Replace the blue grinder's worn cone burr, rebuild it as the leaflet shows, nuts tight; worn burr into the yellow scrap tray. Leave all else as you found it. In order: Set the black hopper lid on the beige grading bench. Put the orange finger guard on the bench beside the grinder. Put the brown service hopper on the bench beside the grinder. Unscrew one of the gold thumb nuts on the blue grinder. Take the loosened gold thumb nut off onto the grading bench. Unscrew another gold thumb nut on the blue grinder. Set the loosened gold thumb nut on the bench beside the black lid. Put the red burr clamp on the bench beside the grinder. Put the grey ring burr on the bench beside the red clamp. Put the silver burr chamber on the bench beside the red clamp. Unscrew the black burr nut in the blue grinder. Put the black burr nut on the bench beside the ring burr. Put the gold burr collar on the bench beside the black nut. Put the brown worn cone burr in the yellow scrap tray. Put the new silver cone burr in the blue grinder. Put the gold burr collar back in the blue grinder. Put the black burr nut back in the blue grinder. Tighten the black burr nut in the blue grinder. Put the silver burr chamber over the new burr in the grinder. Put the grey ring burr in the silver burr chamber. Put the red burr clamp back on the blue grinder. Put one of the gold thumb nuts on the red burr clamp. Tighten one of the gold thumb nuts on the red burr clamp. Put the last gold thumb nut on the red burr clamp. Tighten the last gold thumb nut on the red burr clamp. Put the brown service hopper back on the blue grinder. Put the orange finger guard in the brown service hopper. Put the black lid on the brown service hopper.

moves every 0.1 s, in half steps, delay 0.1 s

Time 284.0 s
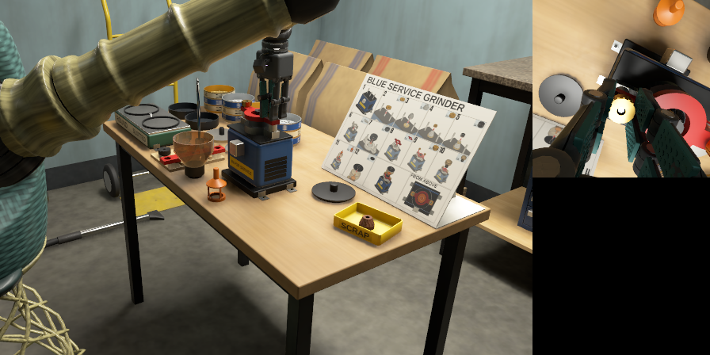C524 R505590566500600500440500580023e512505449

R502500501500608500500
R502500501500608500500e479464509
R502502501500608500500
R502502501500608500500e474460512
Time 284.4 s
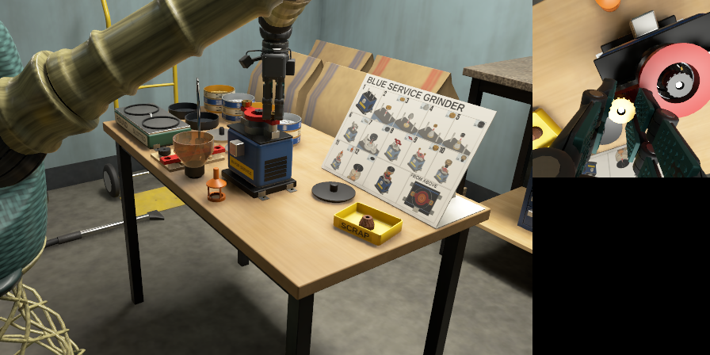C524 R505590566500600500518500598023e508498451

R502502501500608500500
R502502501498610499500e468458516
R502502501498612499500
R502502501498614499500e461452524
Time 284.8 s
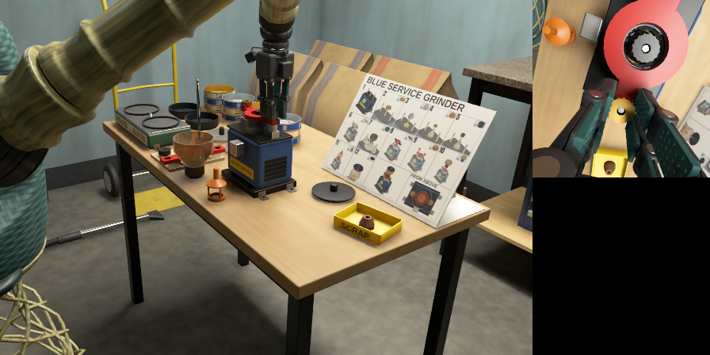C524 R506590566499600501585500553023e502489454

R502502501498614499500
R502502501498614499500e454450532
R502502501498612499500
R502502501498612499500e445452539
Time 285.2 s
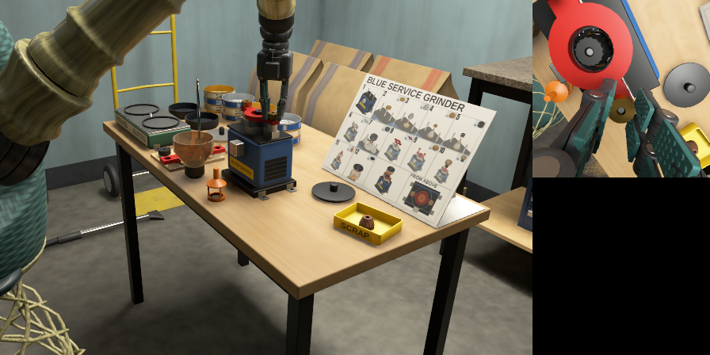C524 R506590566499600501596501471023e493478459

R502504501498614499500
R502504501498614499500e436454546
R502504501498614499500
R502504501498614499500e430460555
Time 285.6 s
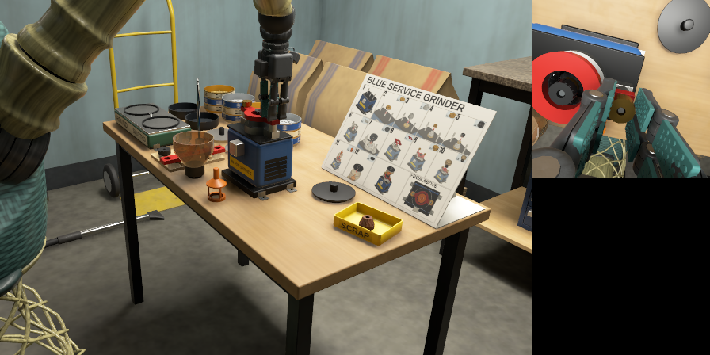C524 R506590566499600501541501409023e480468468

R502504501498614499500
R502504501496606499500e429470559
R502504501496588499500
R502504501498568499500
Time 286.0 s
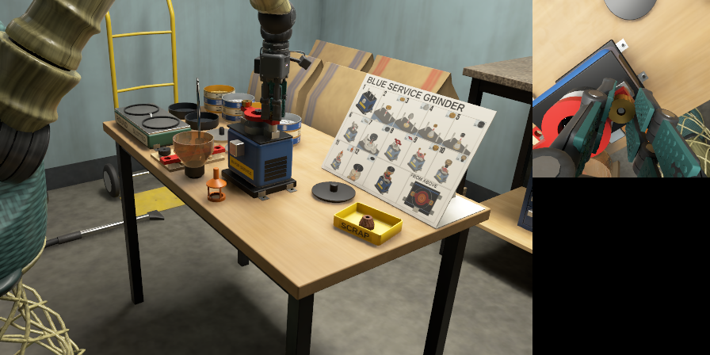C524 R506590566499600501462500407023e466460479

R502504501498554499500
R502504501498546499500
R502504501498542499500e470496529
R502504501496542499500
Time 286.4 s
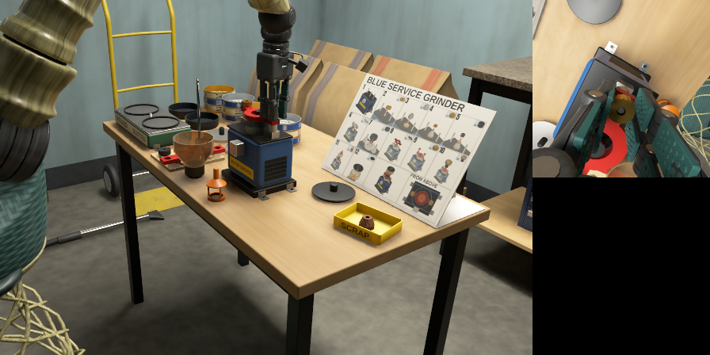C524 R506590566499600501429500429023e457457486

R502504501498544499500
R502504501498538499500e476498525
R502504501499528497500
R502504501499520497500
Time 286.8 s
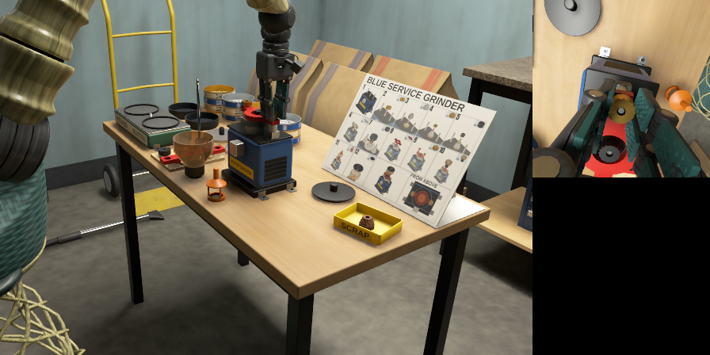C524 R506590566500600500412500452023e451456491

R500500500500498500500
hold
hold
hold
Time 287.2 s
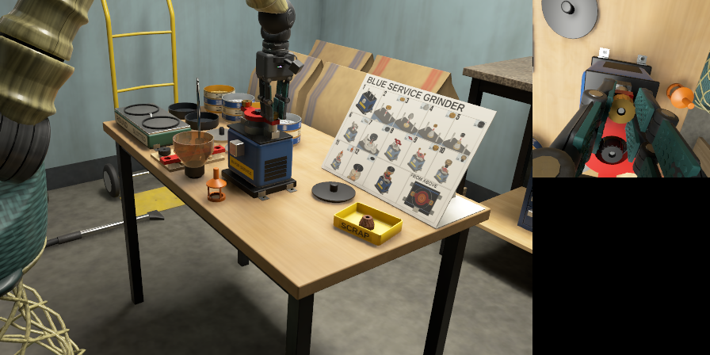C524 R506590566500600500411500454023e450456491

hold
R500500500500496500515
hold
hold
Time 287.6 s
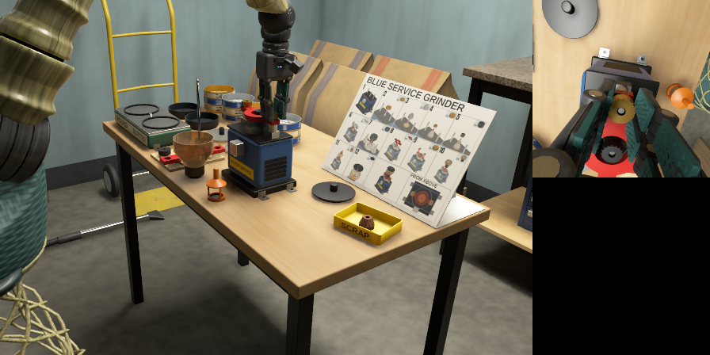C524 R506590566500600500411500454029e450456491

hold
R499498502
R497484501500496500500
R494466500500492500500
R469454503500482500500
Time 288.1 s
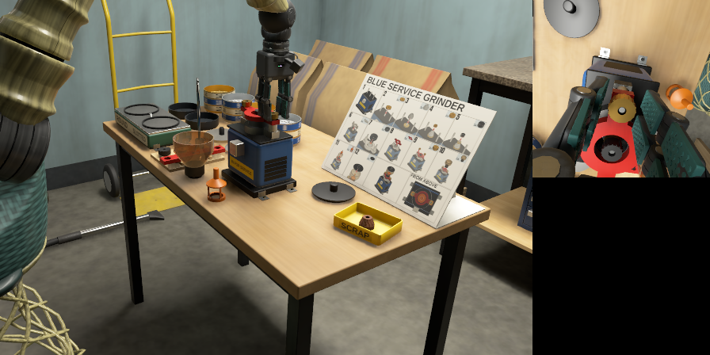C524 R506588567500600500412500452038e450456491

R437456508498472499495e472476472
R405480514498468499500
R383506516500470500495
R376530517499472502500
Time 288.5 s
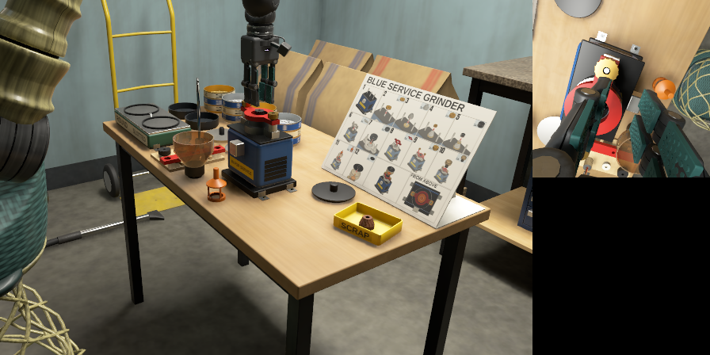C524 R493581568500600500422500437033e443451486

R377542516499472502497e467496520
R381554515499474502500e474502529
R386562515501474503500e475506538
R396568514502472501500e482514542
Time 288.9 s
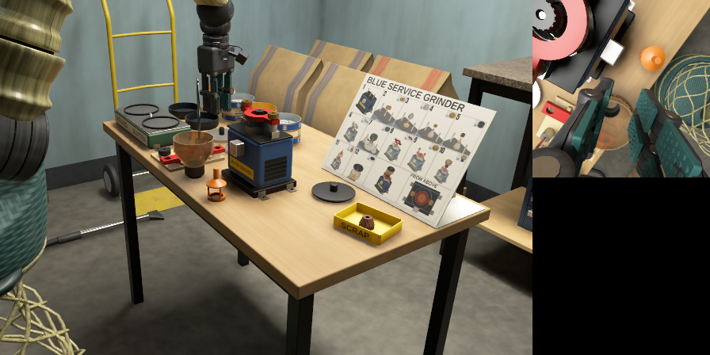C524 R467589572500600499437500422028e435449491

R410570511500472500500
R441558508499476502500
R469542503501480503500
R489524502501488503500
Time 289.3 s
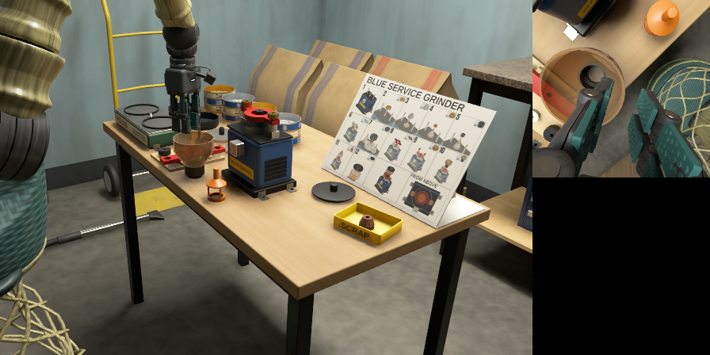C524 R448603575501600499454500411028e430453500

hold
hold
hold
R499516502500502500500
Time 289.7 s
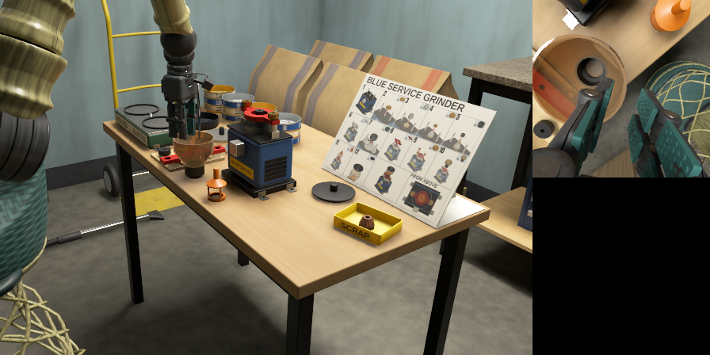C524 R447606575500600500458500409028e432454502

R501532503503504499500
R499538502
R500534500
R500530500
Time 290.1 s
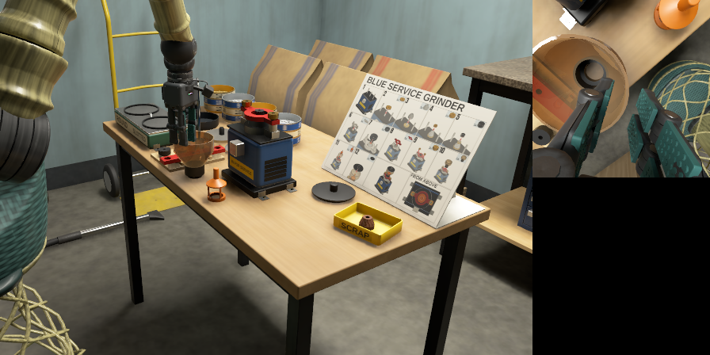C524 R447612575500600501457501410028e432456506

R500528500
R498516499
R498504499
R498498499500500500500
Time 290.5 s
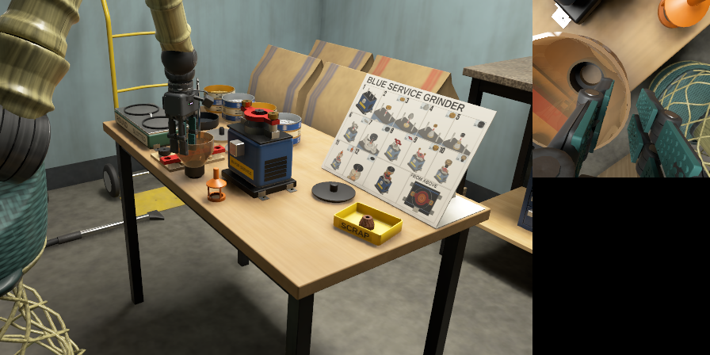C524 R447617575500600501457501410028e433459510

R500500500500500500472
hold
hold
hold
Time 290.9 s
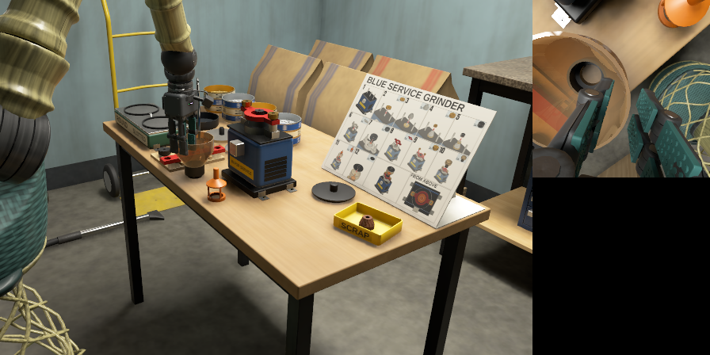C524 R447617575500600501457501410028e433459510

hold
hold
hold
hold
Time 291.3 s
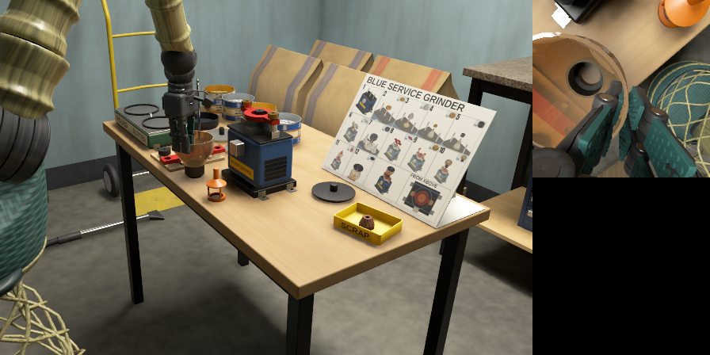C524 R447617575500600501457501410008e433459510

hold
hold
R500480500e504490484
R500458500e501480468
R501434498500496500500
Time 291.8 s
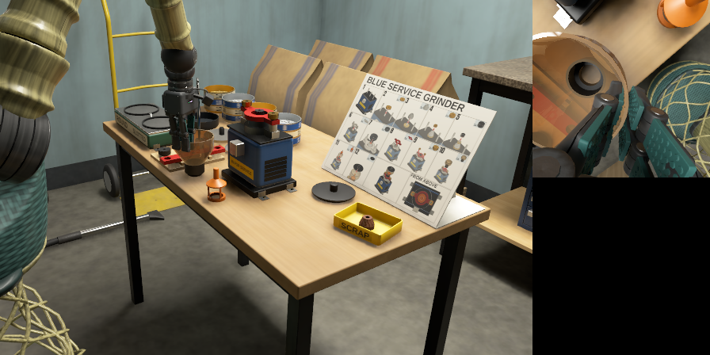C524 R447614575500600501457501410008e433459509

R503414499500490500500
R511390500500484500500
R517376500500480500500e515462409
R529372498500476500500
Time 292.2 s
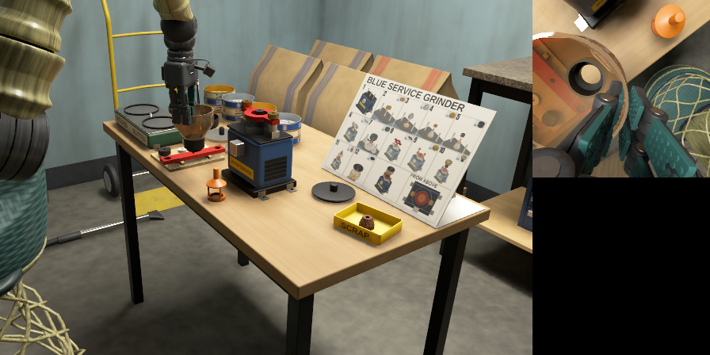C524 R448594575500600501465501406008e432451495

R544374495497474501500
R562382495497470501500e547490419
R577392495500466500500e560500424
R598414490500462500500e573512436
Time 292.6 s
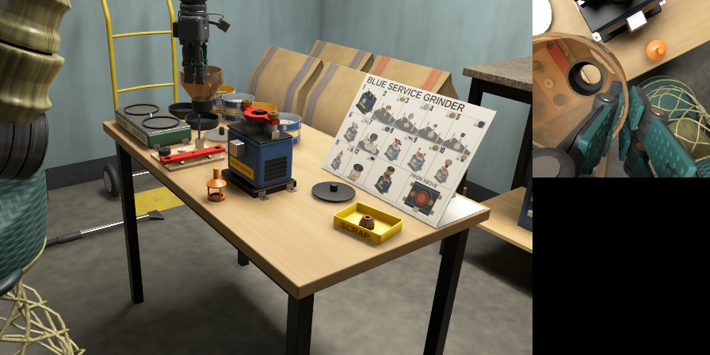C524 R459567574500600500486500401008e439446476

R616436488500458500500
R626464490500454500500
R630488489501452498500
R625512487501450498500e595552476
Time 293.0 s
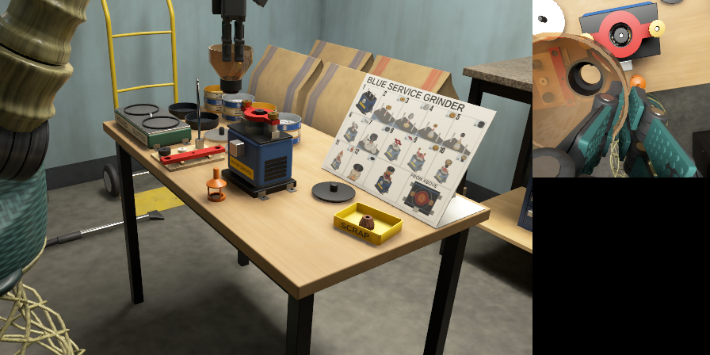C524 R484556571499600500518500402007e456450464

R607526487500448500500e591556481
R573530493501454498500e566546489
R539524498501464498500
R513512500501480498500
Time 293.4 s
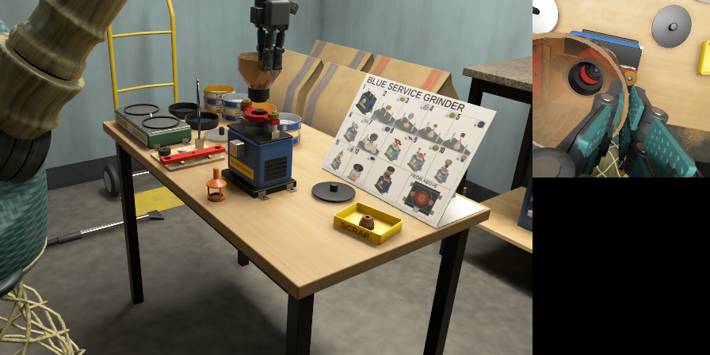C524 R504561569499600500551501414007e474461459

hold
hold
R500512500500500500500
R501526498
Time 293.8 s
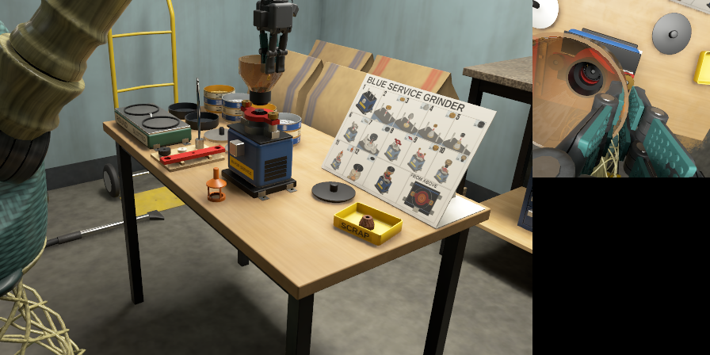C524 R505562569500600501556501417007e477463459

R501530498
R500524500
R498518499
R498514499
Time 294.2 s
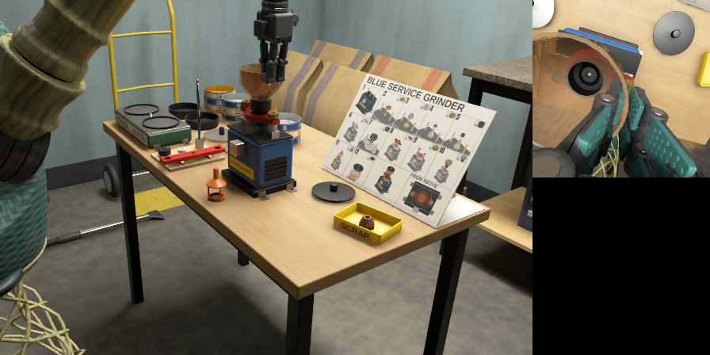C524 R505568568500600500556500417007e478464460

R498510499
hold
hold
R499506502
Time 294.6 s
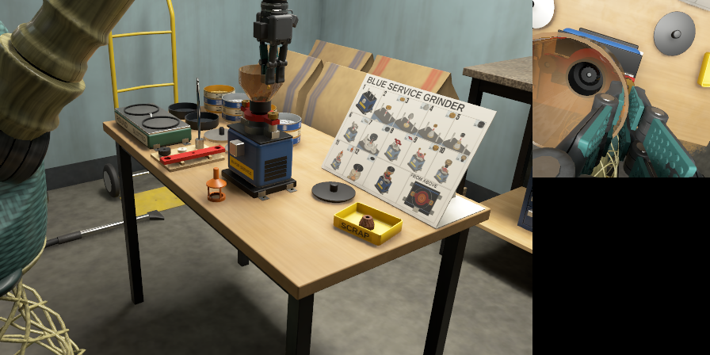C524 R505568568500600501556501417007e478464460

R499504502
hold
hold
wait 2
R500506500
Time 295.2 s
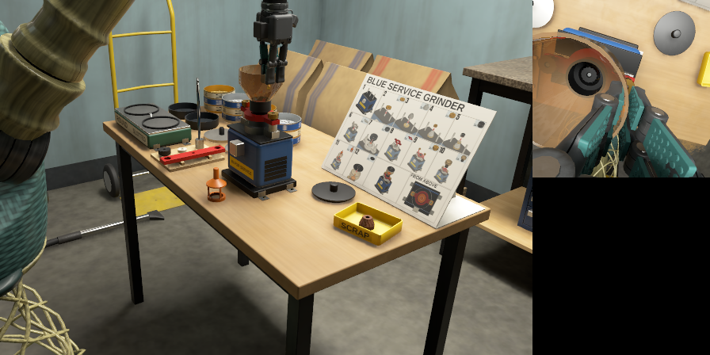C524 R505568568500600501556500417007e478464461

hold
R499506502
R500506500
R498506499
hold
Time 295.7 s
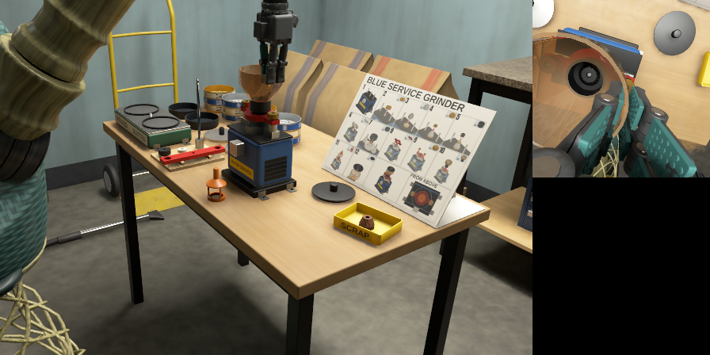C524 R505568568500600501556501417007e478464461

R496506500
R497506503
R499506504
hold
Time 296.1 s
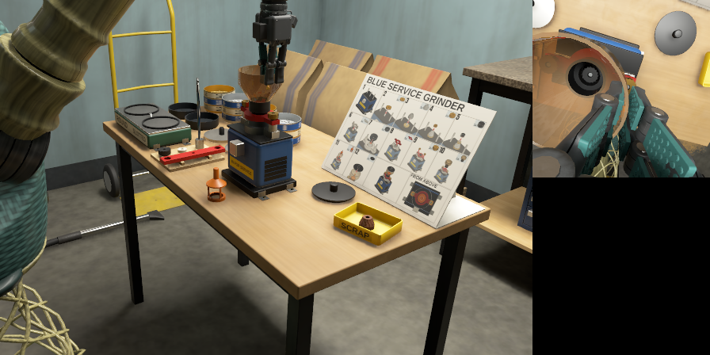C524 R504569569500600501556501417007e477464461

R500500500
R498502499
R500504500
R500506500
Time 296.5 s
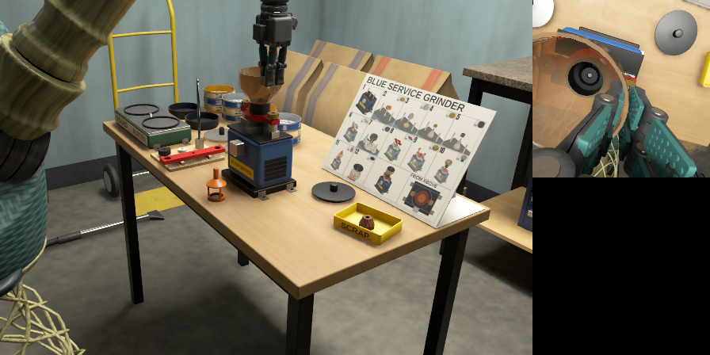C524 R504570569500600501556501417007e478464461

R500506500502500501500
R500506500
R500508500
hold
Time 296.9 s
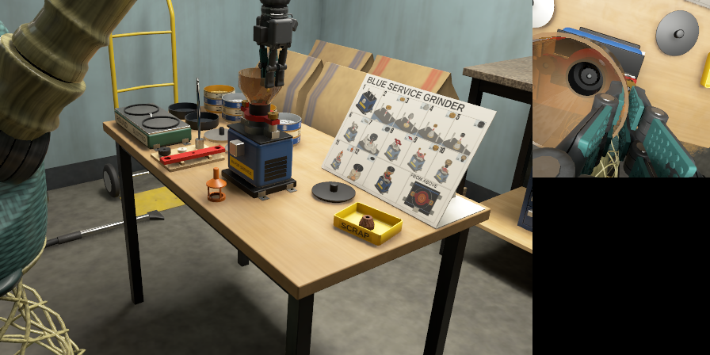C524 R504570568499600501556502417007e478465461

R499510502500500500500
hold
R498508499502500501500
hold
R500506500499500502500
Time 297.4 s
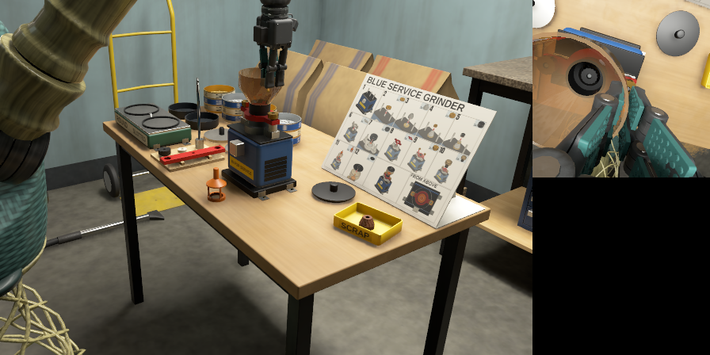C524 R505570568499600502556503417007e479465460

R499500502500500500500
hold
hold
hold
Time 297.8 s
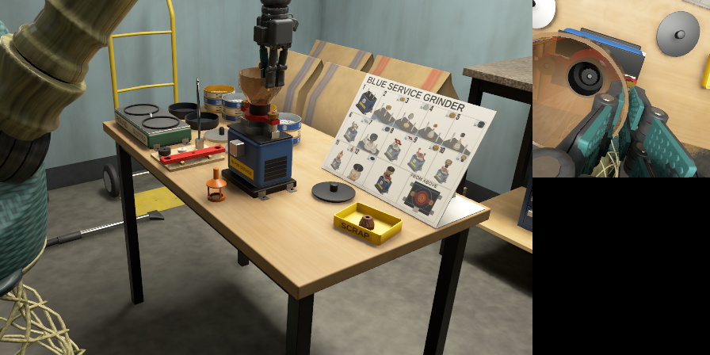C524 R505570568499600502556503417007e479465460

R500500500
hold
R500498500498500499500
R500496500494500498500
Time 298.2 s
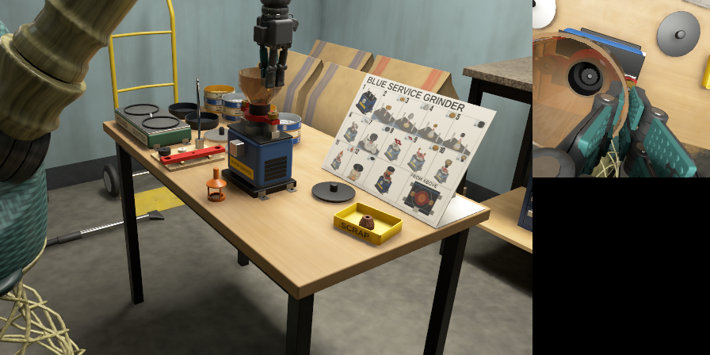C524 R505570568499600502556503417007e479465460

R500500500
R500504500
R501504498
hold
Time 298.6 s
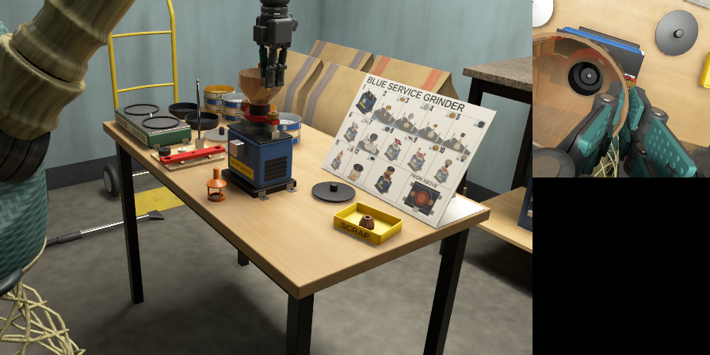C524 R504570568499600501556501417007e478464461

hold
R500500500500500500500
hold
hold
hold
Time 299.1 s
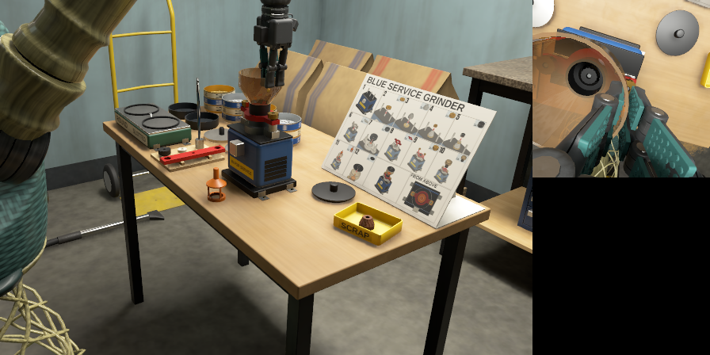C524 R505570568499600501556502417007e478465461

R499500502500500500520
hold
hold
hold
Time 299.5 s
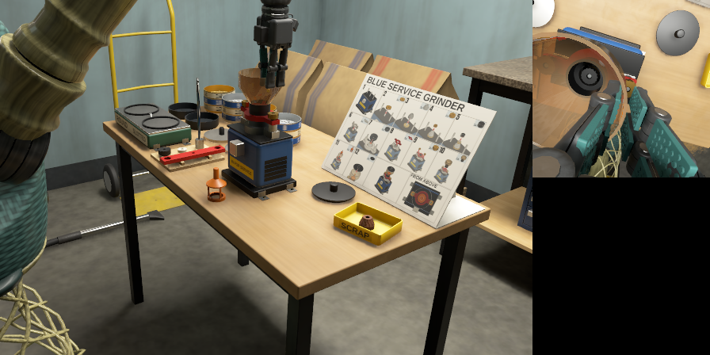C524 R505570569499600501556502417022e478465461

R498498499
R498488499499500497500
R499474497497500497500
R496454499
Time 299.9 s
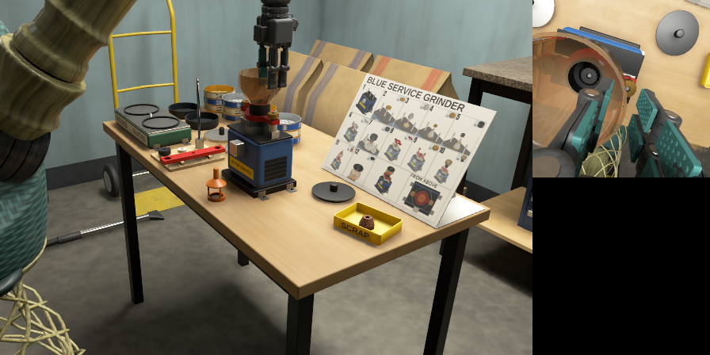C524 R505570568499600501556501417028e478464461

R493438497
R468436484e478476468
R435442469e466468453
R411474458e460468453
